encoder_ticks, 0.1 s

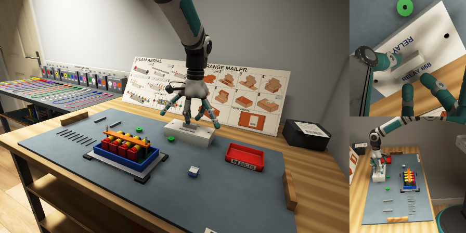R joints 15 67 51 0 61 -3, 756 -180 91, 0 0 -100, 98 -21 0, 39, tips 0 -28 146, 104 -34 136, 16 22 146, -16 22 146, -107 -35 134. Torso joints 796. Base. Camera 166 -254 338, 90 21 -38, 25 -97 5
2214,2816,2627,2050,2745,2016,39,0,-28,146,104,-34,136,16,22,146,-16,22,146,-107,-35,134,796,0,0,2048

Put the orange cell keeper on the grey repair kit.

2212,2782,2662,2050,2745,2018,40,0,-28,146,112,-37,130,16,22,146,-17,22,146,-111,-36,130,796,0,0,2048
